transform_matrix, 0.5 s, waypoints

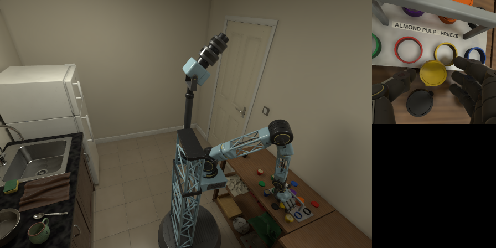R 643 -249 35, 40 -14 -91, 16 -96 22, 68, tips 0 -46 176, 30 45 178, 0 45 178, -30 45 178. Base. Camera -406 -870 1261, 25 81 -53, 96 -25 7
matrix: 0.902 0.160 0.400 0.643 0.233 -0.962 -0.140 -0.249 0.363 0.220 -0.906 0.035; gripper: 0.068; thumb: 0.000 -0.046 0.176; index: 0.030 0.045 0.178; middle: 0.000 0.045 0.178; ring: -0.030 0.045 0.178
base: 0.000 0.000 0.000

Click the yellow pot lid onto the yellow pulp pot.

matrix: 0.902 0.159 0.401 0.643 0.233 -0.962 -0.144 -0.249 0.363 0.224 -0.905 0.033; gripper: 0.047; thumb: 0.000 -0.035 0.176; index: 0.030 0.033 0.178; middle: 0.000 0.033 0.178; ring: -0.030 0.033 0.178
